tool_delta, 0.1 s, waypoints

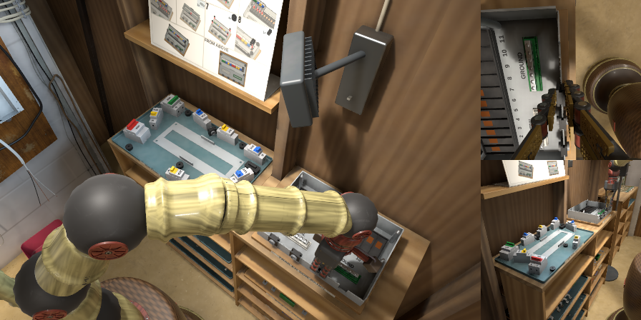R 192 829 310, -2 100 4, -62 2 -78, 13. Base. Camera 919, -1 79 61, 100 1 0

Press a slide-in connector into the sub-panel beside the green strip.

R502502514500499500487 B500501500
